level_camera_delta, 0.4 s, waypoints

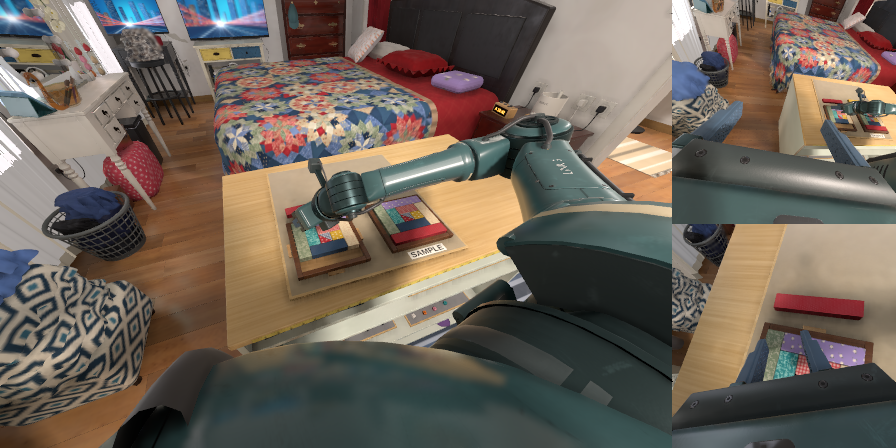R -75 393 404, -44 75 49, 74 0 67, 46. L -352 50 -60, -17 44 88, 98 1 19, 110. Base. Head -30 46. Camera 1259, 0 72 70, 100 0 0

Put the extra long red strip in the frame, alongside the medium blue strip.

R513500534500449500500 L500500500 B500500500 E500500
